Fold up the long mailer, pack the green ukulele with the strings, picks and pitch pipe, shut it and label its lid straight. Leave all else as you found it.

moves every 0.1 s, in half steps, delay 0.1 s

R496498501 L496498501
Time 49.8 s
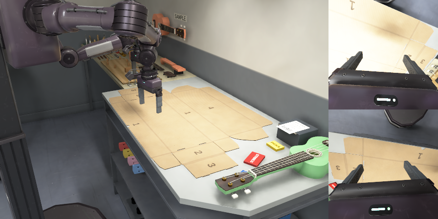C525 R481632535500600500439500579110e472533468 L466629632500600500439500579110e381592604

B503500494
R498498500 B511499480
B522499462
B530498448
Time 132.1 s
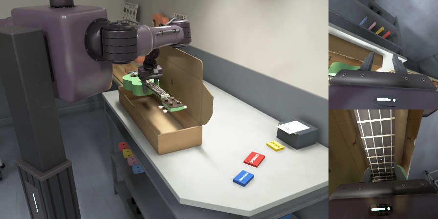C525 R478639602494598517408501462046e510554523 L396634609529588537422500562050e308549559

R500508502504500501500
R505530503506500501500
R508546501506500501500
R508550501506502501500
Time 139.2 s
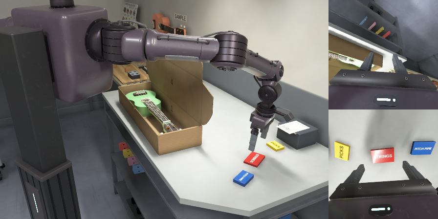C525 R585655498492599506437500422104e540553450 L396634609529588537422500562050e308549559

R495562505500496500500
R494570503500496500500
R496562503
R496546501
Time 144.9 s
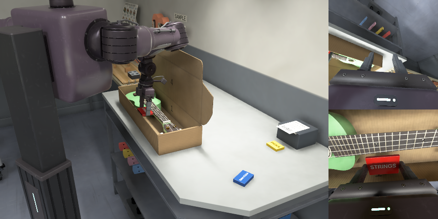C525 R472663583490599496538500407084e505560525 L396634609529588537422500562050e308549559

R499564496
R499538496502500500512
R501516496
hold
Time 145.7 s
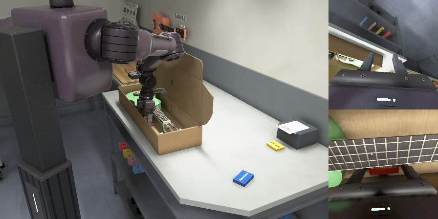C525 R472673583490599496538500407096e502566526 L396634609529588537422500562050e308549559

hold
hold
R501498496
R503498495
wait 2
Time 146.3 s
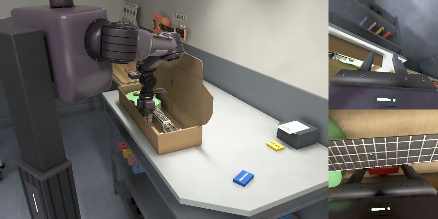C525 R472673583490599496538500407096e503566526 L396634609529588537422500562050e308549559

hold
R500470498
R502436498
R502412498
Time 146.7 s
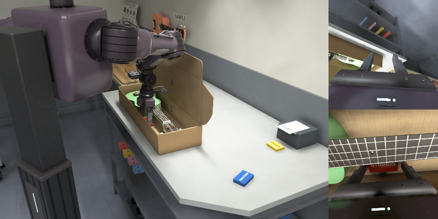C525 R472668583490599497538501407096e504564525 L396634610529588537422500562050e308549559

R501400494
R506402485
R514418470498500500483
R529450437
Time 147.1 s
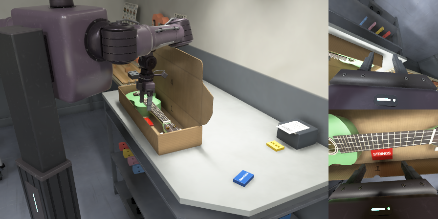C525 R474646580491599496538500407096e513551521 L395634609529588537422500562050e308549559

R543480407500500498500
R551496392
R550500388
R550500388500498498500e556492409
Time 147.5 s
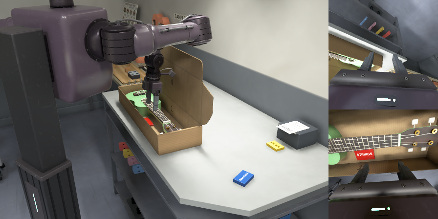C525 R485643558491600497537500407079e529549503 L396634609529588537422500562050e308549559

R550498388e549484404
R550498388
R551500390500500498500
R551500390
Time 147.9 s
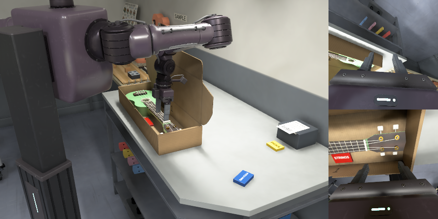C525 R495643537493600497538500408079e538547485 L395634609529588537422500562050e308549559

R550500388
R552500387500500498500
R553500389
R553500389500500498500
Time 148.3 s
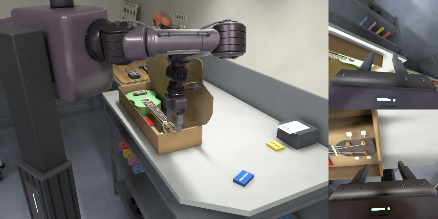C525 R508643509494600498538500408079e540547448 L396634609529588537422500562050e308549559

R555502393500500498500
R563502408501500496500
R575504429501500494500
R592508454503500492500
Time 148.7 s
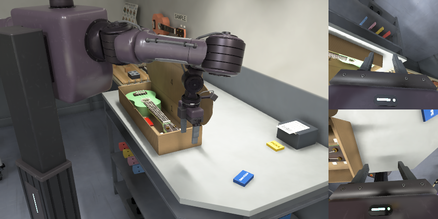C525 R523644489497600499538500408079e529550422 L396634609529588537422500562050e308549559

R608510476503500492500
R616512493503500490500
R618514505504498487500
R616512520506498487500
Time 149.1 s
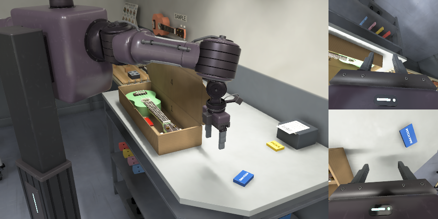C525 R545647487503600501539500408079e527550419 L396634609529588537422500562050e308549559

R612512532506500487500e531492546
R608512547504500485500e537490563
R605512557504500485500e539492575
R602514564506500487500e536496582
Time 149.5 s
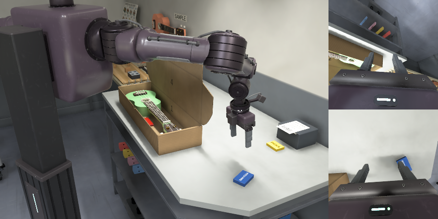C525 R570650495512599505539500408079e533549429 L396634609529588537422500562050e308549559

R603512568506500487500e531500586
R603510568506500485500e526506593
R601510568506500485500e518512596
R601512568506500487500
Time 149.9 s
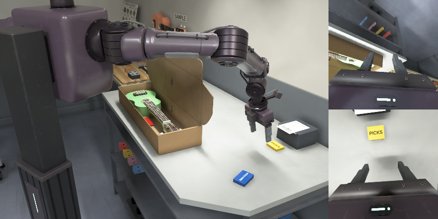C525 R594653510522597509539500408079e540549448 L396634609529588537422500562050e308550559

R594510563506500487500
R554504541
R514500516
hold
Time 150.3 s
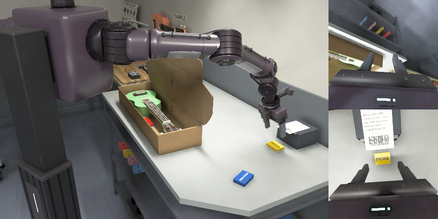C525 R610655521528595512539500408079e541554467 L396634610529588537422500562050e308550558

hold
hold
hold
R498502502
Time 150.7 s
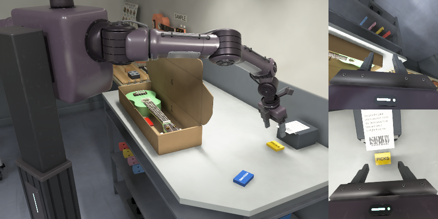C525 R610655521528595512539500408079e541554467 L396634609529588537421500562050e308550558

R496500503
hold
hold
hold
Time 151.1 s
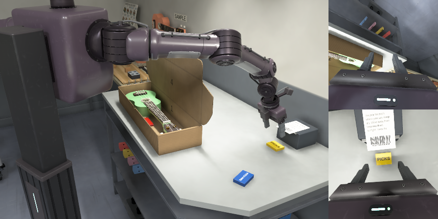C525 R609655521528595512539500408079e541554467 L396634609529588537422500562050e308550558

hold
R504530501500498498500
R509562505
R509570505500498500500
R508560503
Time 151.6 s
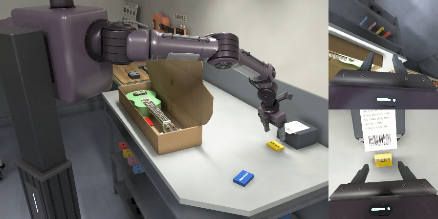C525 R611664522528595512540500408079e539562474 L396634609529588537421500562050e308550559

R506544501
R504528499
R500512500
hold
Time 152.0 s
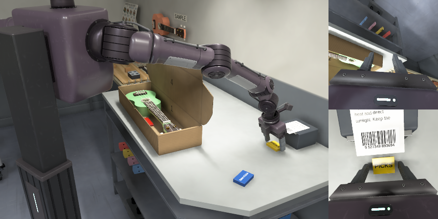C525 R613674523528595512541500409079e536569480 L396634609529588537422500562050e308550558

hold
R497498496500500500478
hold
hold
R498496498
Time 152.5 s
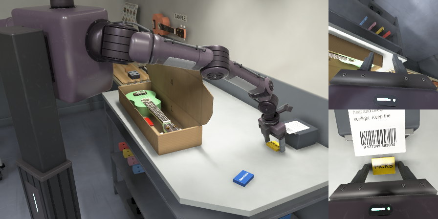C525 R613674523528595512541500409075e536569480 L396634609529588537421500562050e308550558

hold
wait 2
R498498498500500500497
hold
hold
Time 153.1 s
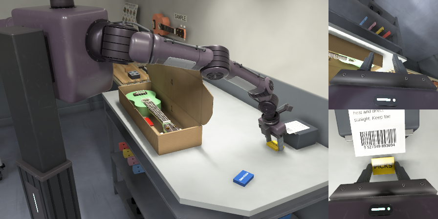C525 R613674523528595512541500409059e536569480 L396634609529588537422500562050e308550558

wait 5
R497496494
hold
hold
hold
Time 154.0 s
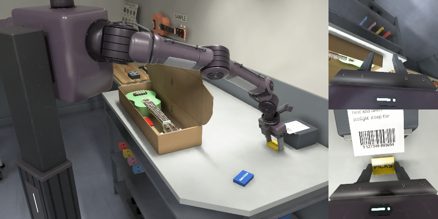C525 R613673522528595512541500409059e536569480 L396634609529588537422500562050e308550558

R491458495
R483422492
R474416486
R460428477499500504500
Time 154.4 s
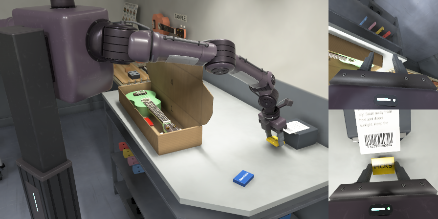C525 R610663522529595512541500409059e540558468 L396634609529588537422500562050e308550558

R433448459497500508500e503450425
R407470443495500511500
R395482434496502513500
R391484431496502513500
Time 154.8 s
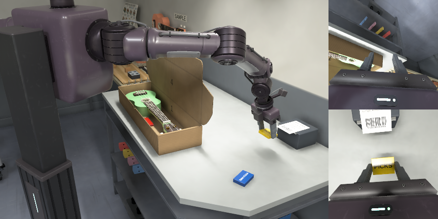C525 R594653511523597510540500409059e540549448 L396634609529588537421500562050e308549559

R389484431494500513500
R389484431494500515500
R390484435494500515500
R388486441494500515500
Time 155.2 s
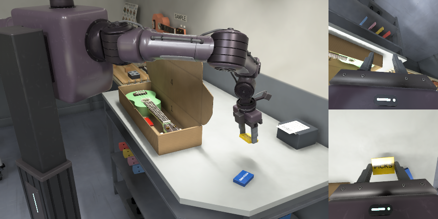C525 R570649496514599506540500408059e533549428 L396634609529588537422500562050e308549559

R384486454494502513500
R380486467494502513500
R376486480494500513500
R374486494494500513500
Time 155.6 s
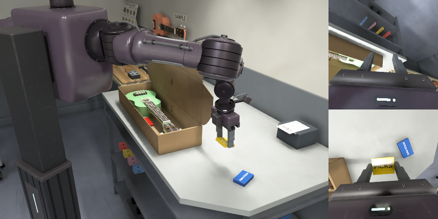C525 R544646487504600502539500408059e527550418 L396634609529588537421500562050e308550559

R380488511496502513500
R393490530495502511500
R409492558497500508500e550484582 Le500502502
R423496580497500507500
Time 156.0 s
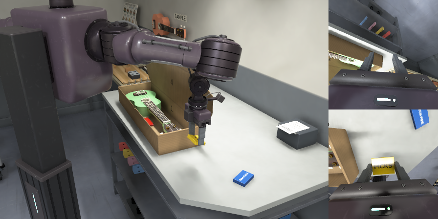C525 R522644490498600499539500408059e529550422 L396634609529588537421500562050e308550559

R435498596499500504500
R439500606499500504500
R441498610501502504500
R441498610501502504500e505494643
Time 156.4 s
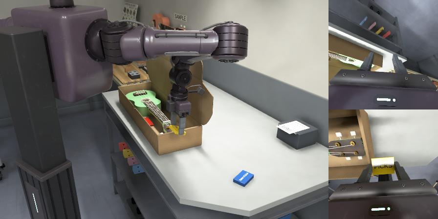C525 R505643514494600497539499408059e541547459 L396634610529588537421500562050e308550559

R441500608
R443498611500500502500
R443498609
R445502605501500504500
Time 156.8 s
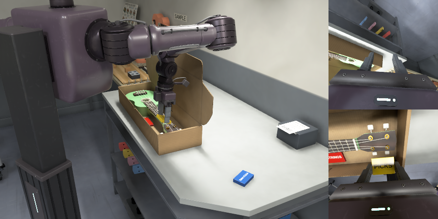C525 R492643539492600496538499407059e536547489 L396634609529588537422500562050e308550559

R454514589e459512591
R465532568e460518572
R481556535e470532547
R495576509e481542525
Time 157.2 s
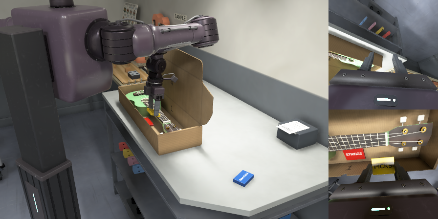C525 R482649557491599496538500407059e528552505 L395634610529588536422500562050e308550558

R502586498 Le505494507
R503582495
R501560496
R499536496
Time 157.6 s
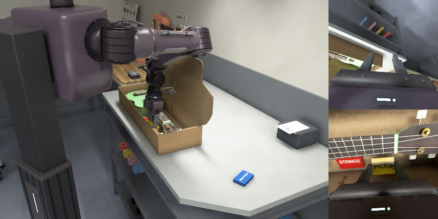C525 R482667557491599496538500407059e525561508 L396634609529588537421500562050e308549559

R500524498
R501522496500500500512
R504514497
hold
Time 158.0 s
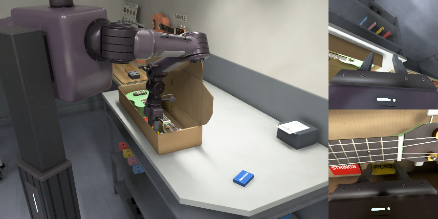C525 R481672557490599496538500407059e524564508 L395634609529588537421500562050e308549559

hold
hold
hold
hold
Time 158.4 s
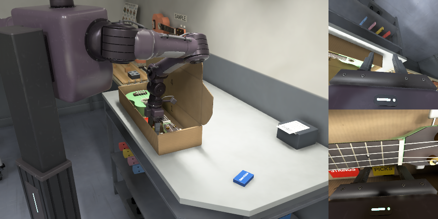C525 R482673558490599496538500407071e524564508 L396634610529588536422500562050e308549559

hold
hold
R500500498
hold
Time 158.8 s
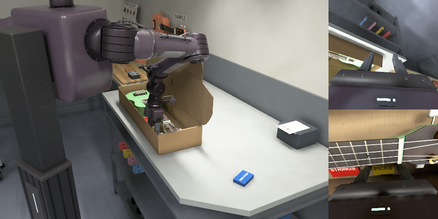C525 R482673557491599496538500407071e524564508 L396634609529588537422500562050e308549559

hold
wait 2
R502498498
hold
hold
